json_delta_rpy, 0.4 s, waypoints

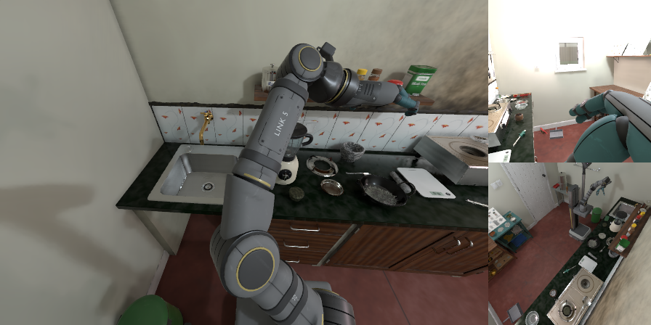R 385 -114 553, 51 -62 -59, -62 -75 25, 81, tips 13 -10 103, 18 89 104, 3 90 105. Base. Head 3 41. Camera 24 164 697, 75 4 -66, 5 -100 0

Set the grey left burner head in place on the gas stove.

{"arm": {"position": {"x": 43.2, "y": 2.3, "z": -129.5}, "rotation": {"roll": 6.0, "pitch": 6.5, "yaw": 25.2}}, "base": {"forward": 0.1, "left": 0.1, "turn_left": 0.0}, "head": {"pan": 0.2, "tilt": 0.0}}
